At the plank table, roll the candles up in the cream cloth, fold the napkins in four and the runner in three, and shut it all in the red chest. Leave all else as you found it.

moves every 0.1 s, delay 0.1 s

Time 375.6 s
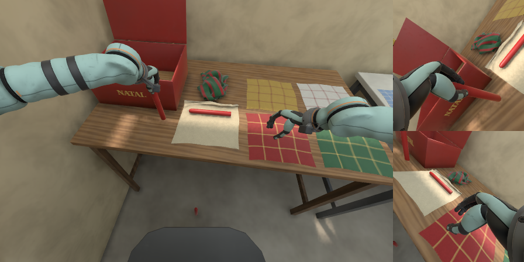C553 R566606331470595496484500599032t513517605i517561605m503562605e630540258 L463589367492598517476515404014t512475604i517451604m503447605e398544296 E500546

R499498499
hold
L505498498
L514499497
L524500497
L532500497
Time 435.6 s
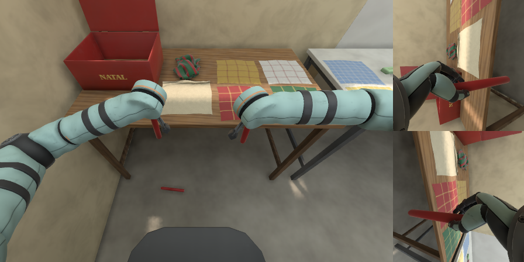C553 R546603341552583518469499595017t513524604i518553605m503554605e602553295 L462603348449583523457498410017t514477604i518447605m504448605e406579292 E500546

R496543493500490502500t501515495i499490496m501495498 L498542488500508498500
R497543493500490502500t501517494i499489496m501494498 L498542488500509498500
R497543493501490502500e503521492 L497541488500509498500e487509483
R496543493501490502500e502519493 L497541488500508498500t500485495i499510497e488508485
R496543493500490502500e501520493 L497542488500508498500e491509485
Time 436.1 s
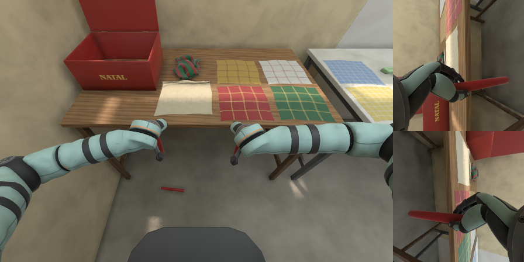C553 R544627338545585527452498588017t512524604i517553605m504554605e604566290 L461628343455584530443500418017t514477604i518447605m504448605e398586282 E500546

R497543492500489502500e500520492 L498542489500508499500e493510486
R497543491500489502500e499518492 L499541489500509499500e495509487
R496543490500489502500e498518493 L499542489500510498500e496509488
R496542490500488503500e497518493 L499542489500510497500e497508489
R496542489500487503500e497518493 L499542490500510497500e500509491
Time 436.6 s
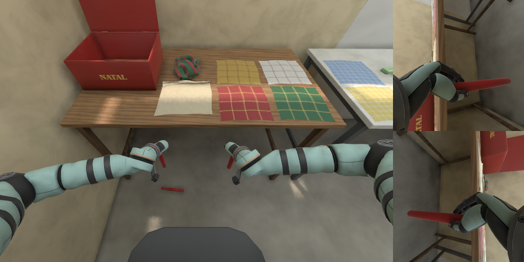C553 R541652334536586536435496576017t512524604i517553605m504554605e603577286 L461652337464585538430502429017t513477604i518447605m504448605e396591275 E500546

R496542488500487502500e495519493 L500542490500511498500e503511492
R497543488500488502500e494520492 L500542490500511498500e505512492
R497542488500488503500e492520492 L500542491500510498500e508513492
R496541488499487503500 L500541491500510498500e511515492
R497542488499487502500 L500542490500510498500e513517491
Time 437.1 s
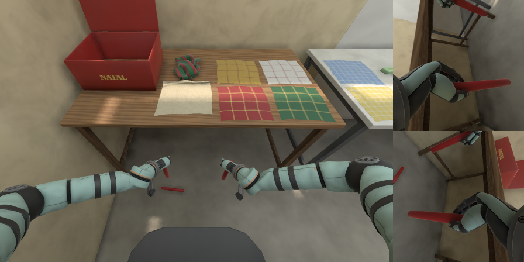C553 R538677328523588542419493558017t512524604i517553605m504554605e599589282 L461677333475586544417504445017t513477604i518447605m504448605e399599270 E500546

R497542489500488502500 L501541491501510498500e516520489
R496540489500489503500 L501540492501510498500
R498531491500491502500 L500531493500508498500
R499521493500494501500 L500521494499505499500
R500510496500497501500 L500510497
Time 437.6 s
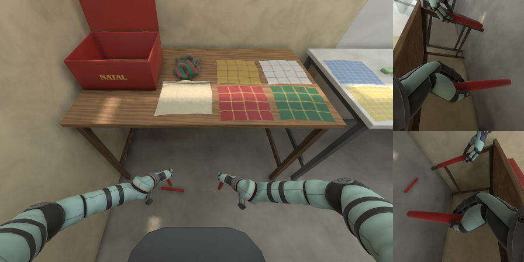C553 R536697323512588545410490542017t512524604i517553605m504554605e593601274 L461697329485587547409507459017t513477604i518447605m504448605e408609263 E500546

hold
R500498500500500500500t503514496i500492497m500495498
Rt503511497i500494498m500496498 L500498499
R500498499
hold
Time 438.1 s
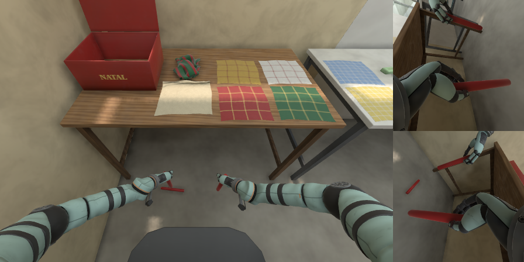C553 R536697323511589545409490541017t513524604i517553605m504554605e593602273 L462698329485587547409507459017t513477604i518447605m504448605e408610263 E500546

Rt501511497i500493498
L500498500
R501499500 L501498500
hold
Lt502485496
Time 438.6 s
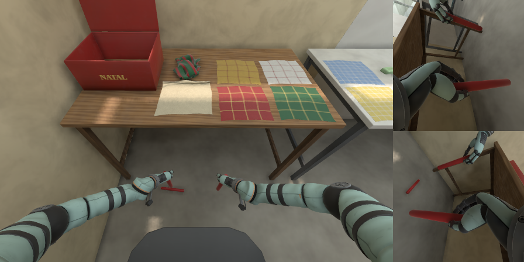C553 R536698323511589545409490541017t513524604i518553605m504554605e593602273 L462698329485587547409507459017t513477604i518447605m504448605e409610263 E500546

hold
hold
R500499499 L500500499
R500503499e502509494 L500504499e501507498
R500509498e505519490 L500509498e499513497
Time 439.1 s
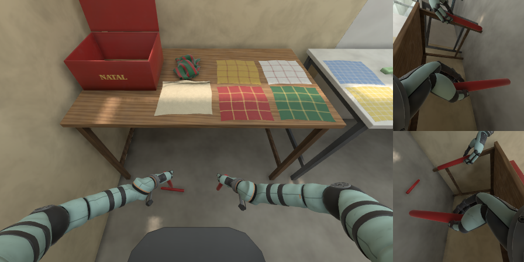C553 R536698323511589545409490541017t513524604i518553605m504554605e593603272 L462698328485587547409507459017t513477604i518447605m504448605e409610262 E500546

R500514499500500500500t500512497i499492498e506524490 L500513498e497518499
R500517500t500511497i499493498e505527492 L500517500e497522500
R500521499500500500500t500512497e504530491 L500522499e499526499
R500525498e501533489 L500525499e501528497
R500523499e501531492 L500523499500500500500e500527498
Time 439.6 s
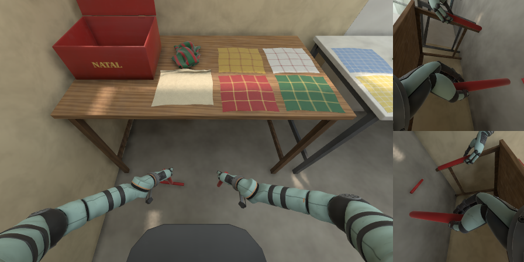C556 R536698316511589544409491541017t512524604i517553605m504554605e595607260 L462698322485587547409506459017t514477604i518447605m504448605e408611254 E500546

R500519499t502513496i500492498e504527497 L500519499e497524500
R500518499500500500500t502512497i500493498e505525499 L500518499e495523501
R500519499e504525499 L500519499e495524501
R500519499e504526499 L500519499500500500500e496524501
R500518499e505525500 L500518499e495524501
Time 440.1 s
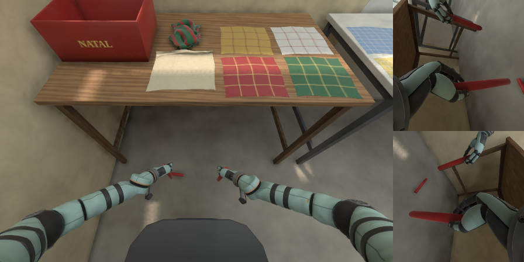C560 R536695308511589544409491541017t513524604i518553605m504554605e597607251 L462696313485587546409506459017t514477604i518447605m504448605e406610247 E500546

R500518499e505525501 L500518499e495524501
R499518499e505525501 L500518499e495524502
R500519499e504526500 L500519500e496525501
R500518500e505525500 L500518500e495525501
R500518500e505526500 L500518499e495525501
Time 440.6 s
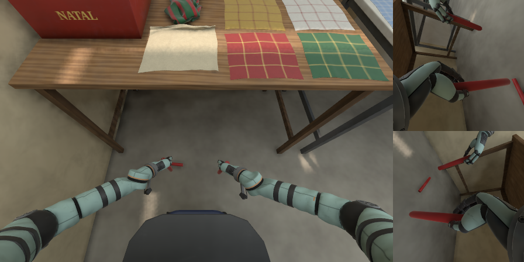C564 R536691299511589544409491541017t513524604i518553605m504554605e600605242 L462691304485588546409506459017t514477604i518447605m504448605e403608239 E500546

R500519499e505527499 L500519499e496526501
R500519499e505527500 L500519500e495526501
R500518500e505526500 L500518500e495526501
R500518500e504527499 L500518500e496526500
R500517500e505526499 L500517499e495525500
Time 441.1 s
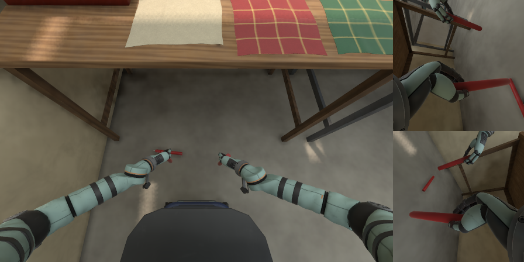C569 R536685289511589544409491541017t513524604i518553605m504554605e603602232 L462685295485588546409506459017t514477604i518447605m504448605e400604229 E500546

R500517500e504527499 L500517499e496526500
R500517500e504527498 L500517501e496526499
R500517500t501513496m500496499e504528497 L500517501e497527499
R500515501501500500500t501512497e504527497 L500515501e495526499
R500510502e506525498 L500510501501500500500e494524500
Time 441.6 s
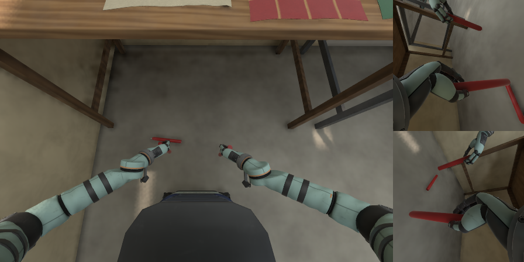C575 R536676279511589544409491541017t513524604i518553605m504554605e606598221 L461676285485588546409506459017t514477604i518447605m504448605e397600218 E500546

R500505501e504519497 L500505501e496518498
R500501501502500500500t501512496e500510495 L500501501502500500500e500509497
R500498501e497503496 L500498501e502502498
Re497501498 Le503501500
Rt501511497
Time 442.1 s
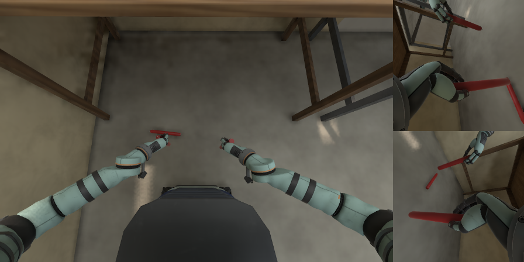C577 R536670277511588546409490541017t512524604i518553605m504554605e607596215 L461671283485587548409507459017t514477604i518447605m504448605e396598214 E500546

hold
hold
Re501499506
Re504496514
Re505494520
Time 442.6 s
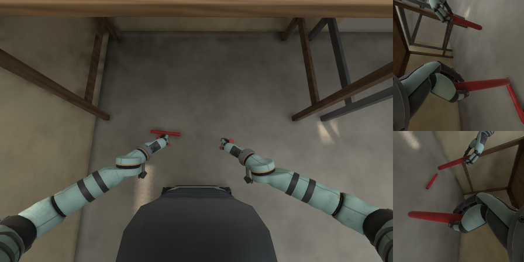C577 R536670277511588546409490541017t512524604i518553605m504554605e608595218 L461671282485587548409507459017t514477604i518447605m504448605e396598213 E500546

R499500500e502495519 L500501501
R495503504501501501500t502513496e495502511 L501504505
R491506507502502502500t501512497e488509503 L503509510501500500500
R488509509503502502500e483514498 L505514513502499499500
R487511510503503501500t502513496i499492497e479516496 L505515515502498499500
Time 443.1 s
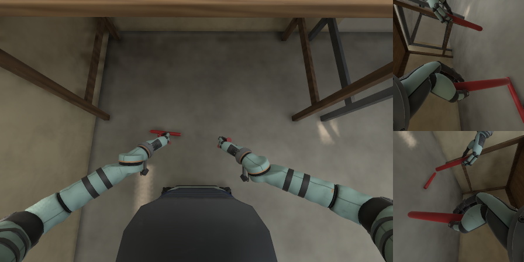C577 R532674280510587548410487543017t512524604i518553605m504554605e604598221 L463675287485586549409508459017t514477604i518447605m504448605e400601215 E500546

R487512508502504501500t502515496i499491497m500495498 L506516515502498500500t502486496i498511496m500505498
R489513505502504501500t502517495i499490497m500494498 L507516512502499500500
R490514501502504501500 L508516510501499499500
R491516497501505501500 L509516508501499499500
R491517493500505501500 L511516505501499499500
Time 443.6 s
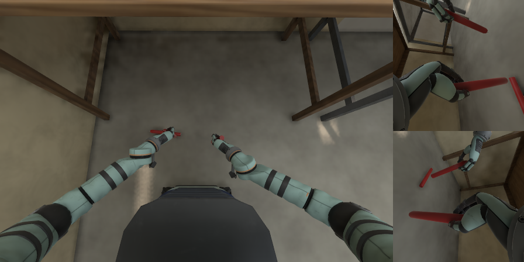C577 R526682282513586550415484549017t513524604i517553605m503554605e591606216 L467685294485585551410511457017t515477604i516447605m504448605e412607218 E500546

R490517490499505501500 L512516503500499498500
R490518486498506501500 L513516501t500485496
R488519482497506501500 L515515498499500498500
R486519477496505501500 L518515495498500498500
R486518476496505501500e478504492 L518514494498500498500
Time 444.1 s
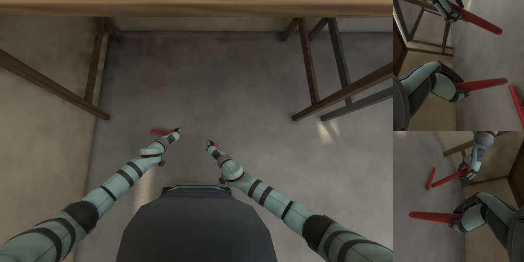C577 R520693274516588544421485559017t513524604i517553605m503554605e577610207 L475695294488586550411513456017t514477604i516447605m504448605e427611218 E500546

R487513479496504500500e485503498 L515510494499500498500
R490508485497503500500e489502499 L511506494
R495503491t501515495 L506502496
Rt501511497i500493498m501496498 L502499499t499485496i501511497
hold
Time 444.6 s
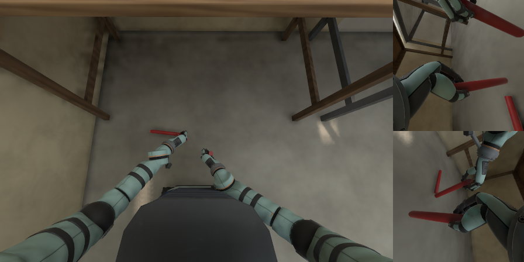C577 R516698267517590540423487563017t512524604i517553605m503554605e572611206 L480699292490587549411514456017t514477604i517447605m504448605e434612218 E500546

hold
hold
R500499500
R500499501
hold
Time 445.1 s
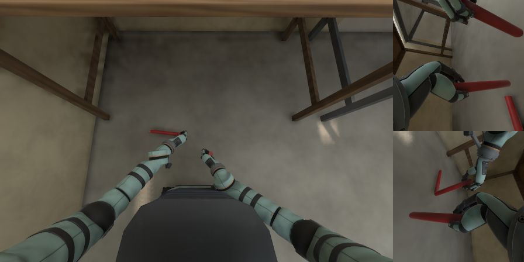C577 R516698267517590540423487563017t512524604i517553605m504554605e572611206 L480699292490587549411514456017t512478604i518448606m504448605e434612218 E500546

hold
Lt502485496
Rt501513496i500492497
hold
hold
Rt502514496 B501503500
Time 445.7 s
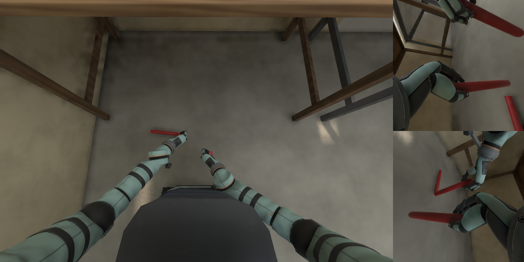C577 R516698267517590540423487563017t512524604i518553605m504554605e572611206 L480699292490587549411514456017t512478604i518448606m504448605e434612218 E500546

B506511500
B513523500
L499500500499500499500 B519534501
Lt503485496 B524543501
B528549501
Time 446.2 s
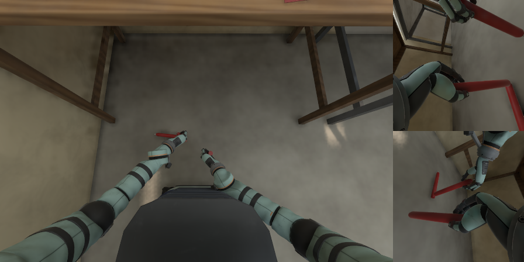C577 R515698268517590540423487563017t512524604i518553605m504554605e572611206 L480699292490587548412514456017t513478604i518448606m504448605e433612219 E500546

B529551501
B528550501
B526547501
B523541501
B519533500
